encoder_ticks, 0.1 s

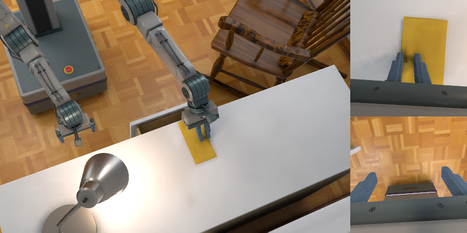R joints 41 -20 56 -15 -99 11, 692 -22 660, 0 0 -100, 0 -100 0, 110. L joints 74 9 23 4 -66 -10, 928 372 858, 50 5 -86, 0 -100 -6, 17. Torso joints 611. Camera 1299 -22 2216, -32 22 -92, 39 92 9
2517,1817,2687,1873,924,2177,110,2890,2153,2305,2093,1293,1937,17,611

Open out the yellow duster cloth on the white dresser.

2517,1817,2686,1874,924,2178,110,2885,2146,2315,2077,1288,1943,9,611
